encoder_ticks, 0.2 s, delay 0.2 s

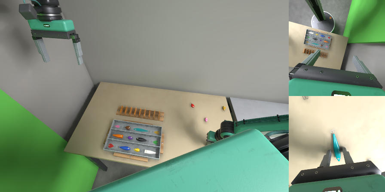R joints 4 83 -66 111 47 -40 -92, 249 -496 855, 0 -1 -100, -65 -76 1, 39. L joints 132 15 -131 83 140 -89 22, 583 114 1380, -24 14 -96, 41 91 3, 110. Torso joints 863. Base. Head -19 50. Camera 127 -28 1648, 60 -21 -77, -32 -95 0
2093,2998,1298,3316,2587,1598,997,39,3546,2217,556,2993,3640,1035,2293,110,863,0,0,2048,1833,2622

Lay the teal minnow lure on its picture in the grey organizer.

2093,2997,1298,3314,2590,1598,994,19,3546,2217,556,2993,3640,1035,2293,110,863,0,0,2048,1832,2622
